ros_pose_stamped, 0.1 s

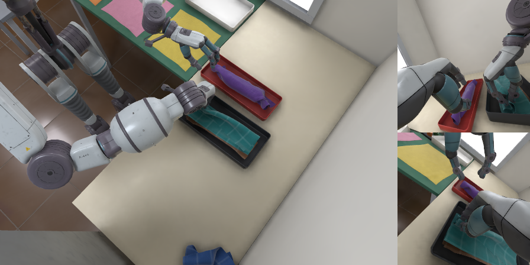R 487 212 50, -1 -11 -99, -4 99 -11, 0, tips 22 53 151, 30 71 154, 6 67 153. L 418 329 134, 59 0 -81, -73 -41 -54, 44, tips 22 -26 153, 30 -90 155, 6 -91 154. Base. Camera 784 -166 1047, -21 27 -94, 78 63 0
right_pose: {position: {x: 0.4867, y: 0.2124, z: 0.0503}, orientation: {x: 0.022, y: -0.998, z: 0.054, w: 0.004}}
right_gripper: {position: 0.0000}
right_thumb: {thumb_x: 0.0224, thumb_y: 0.0526, thumb_z: 0.1510}
right_index: {index_x: 0.0298, index_y: 0.0709, index_z: 0.1541}
right_middle: {middle_x: 0.0064, middle_y: 0.0671, middle_z: 0.1525}
left_pose: {position: {x: 0.4177, y: 0.3285, z: 0.1345}, orientation: {x: -0.798, y: 0.515, z: -0.263, w: 0.168}}
left_gripper: {position: 0.0444}
left_thumb: {thumb_x: 0.0217, thumb_y: -0.0258, thumb_z: 0.1527}
left_index: {index_x: 0.0301, index_y: -0.0904, index_z: 0.1546}
left_middle: {middle_x: 0.0057, middle_y: -0.0909, middle_z: 0.1544}
base: {forward: 0.0000, left: 0.0000, turn_left: 0.000}

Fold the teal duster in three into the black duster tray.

right_pose: {position: {x: 0.4868, y: 0.2121, z: 0.0524}, orientation: {x: 0.021, y: -0.998, z: 0.063, w: 0.004}}
right_thumb: {thumb_x: 0.0234, thumb_y: 0.0640, thumb_z: 0.1468}
right_index: {index_x: 0.0293, index_y: 0.0595, index_z: 0.1500}
right_middle: {middle_x: 0.0058, middle_y: 0.0660, middle_z: 0.1522}
left_pose: {position: {x: 0.4178, y: 0.3284, z: 0.1346}, orientation: {x: -0.798, y: 0.515, z: -0.263, w: 0.168}}
left_thumb: {thumb_x: 0.0218, thumb_y: -0.0256, thumb_z: 0.1527}
left_index: {index_x: 0.0301, index_y: -0.0900, index_z: 0.1545}
left_middle: {middle_x: 0.0058, middle_y: -0.0909, middle_z: 0.1543}
